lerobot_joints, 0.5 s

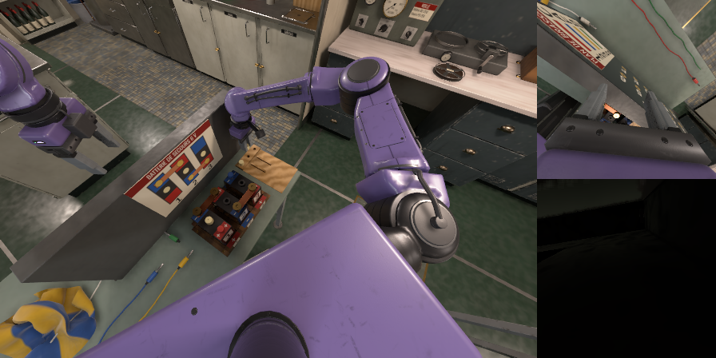R joints 100 31 61 84 -55 -80 39, 561 -163 87, 0 0 -100, 52 -85 0, 20. L joints 116 47 81 97 -30 -120 -27, 502 198 322, 0 0 -100, 88 -48 0, 66. Torso joints 819. Base. Head -27 62. Camera 108 -30 666, 42 -22 -88, -46 -89 0
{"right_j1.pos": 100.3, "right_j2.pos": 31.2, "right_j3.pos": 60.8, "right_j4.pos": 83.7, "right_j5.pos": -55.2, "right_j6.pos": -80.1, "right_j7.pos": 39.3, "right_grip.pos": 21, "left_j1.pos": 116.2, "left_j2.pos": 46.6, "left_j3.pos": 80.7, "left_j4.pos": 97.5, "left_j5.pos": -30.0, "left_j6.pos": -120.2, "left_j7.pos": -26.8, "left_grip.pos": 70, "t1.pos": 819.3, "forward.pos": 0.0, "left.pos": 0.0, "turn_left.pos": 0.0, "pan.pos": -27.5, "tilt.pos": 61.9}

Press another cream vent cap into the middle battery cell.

{"right_j1.pos": 115.2, "right_j2.pos": 32.8, "right_j3.pos": 62.7, "right_j4.pos": 91.1, "right_j5.pos": -40.9, "right_j6.pos": -93.1, "right_j7.pos": 47.9, "right_grip.pos": 10, "left_j1.pos": 116.4, "left_j2.pos": 46.6, "left_j3.pos": 80.7, "left_j4.pos": 97.5, "left_j5.pos": -29.9, "left_j6.pos": -120.3, "left_j7.pos": -26.8, "left_grip.pos": 70, "t1.pos": 818.6, "forward.pos": 0.0, "left.pos": 0.0, "turn_left.pos": 0.0, "pan.pos": -27.5, "tilt.pos": 61.9}
